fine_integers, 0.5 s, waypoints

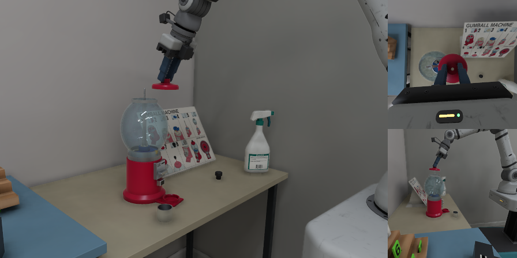R 709 43 350, 43 9 -90, 23 -97 1, 25. Camera -30 579 372, 73 -65 -19, -66 -75 3
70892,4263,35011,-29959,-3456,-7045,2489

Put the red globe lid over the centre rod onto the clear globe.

70081,11869,35719,-30128,-2547,-6741,1699
